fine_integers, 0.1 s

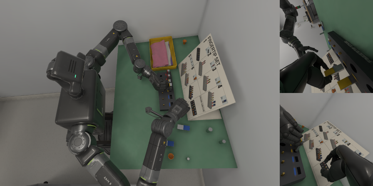R 536 -69 131, 32 30 -90, 66 61 44, 9, tips 15 30 124, 15 64 125, 6 44 74, -10 40 66, -21 39 59. L 507 82 98, 93 -8 -35, 10 99 3, 7, tips 16 -30 124, 16 -60 126, 7 -45 63, -10 -43 56, -22 -42 51. Base. Camera 394 -324 846, -9 46 -89, 99 -9 -14
53559,-6907,13092,11625,26516,6113,907,1527,2973,12381,1549,6402,12512,578,4358,7391,-981,4004,6596,-2118,3892,5949,50729,8153,9839,1127,19256,-396,736,1578,-3016,12415,1561,-5992,12563,688,-4510,6307,-1047,-4276,5616,-2189,-4161,5060,0,0,0

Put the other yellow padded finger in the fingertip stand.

53538,-6897,13106,11619,26513,6109,943,1569,3029,12387,1522,6399,12510,568,4349,7390,-988,4036,6532,-2093,3886,5955,50695,8140,9573,1362,19262,-436,0,1628,-4360,12008,1773,-4665,12127,684,-4513,6300,-1069,-4301,5611,-2118,-4078,5119,5,-5,-2
